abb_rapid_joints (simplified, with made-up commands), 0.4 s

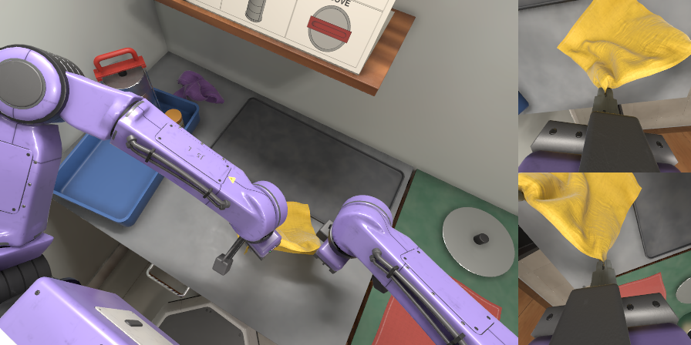R joints 129 43 55 119 -43 -86 9, 427 -152 149, 0 0 -100, 98 -19 0, 2. L joints 128 16 65 115 -39 -77 91, 360 -4 147, 0 0 -100, -27 -96 0, 3. Torso joints 682. Base. Camera 219 -79 798, 40 22 -89, 55 -84 4
T_ROB_R: MoveAbsJ [129.2,43.3,54.8,118.7,-43.1,-85.9,9.4], v10, fine, tool0;
T_ROB_R: g_MoveTo 1.9;
T_ROB_L: MoveAbsJ [127.7,16.2,64.7,115.5,-38.5,-77.1,90.5], v10, fine, tool0;
T_ROB_L: g_MoveTo 2.6;
Set_torso [682.3];
Set_base [0.0,0.0,0.0];

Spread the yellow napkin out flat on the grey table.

T_ROB_R: MoveAbsJ [138.9,40.9,55.5,119.7,-31.7,-90.0,23.6], v150, fine, tool0;
T_ROB_R: g_MoveTo 0.0;
T_ROB_L: MoveAbsJ [131.9,23.0,68.7,116.1,-30.2,-87.1,80.2], v150, fine, tool0;
T_ROB_L: g_MoveTo 0.0;
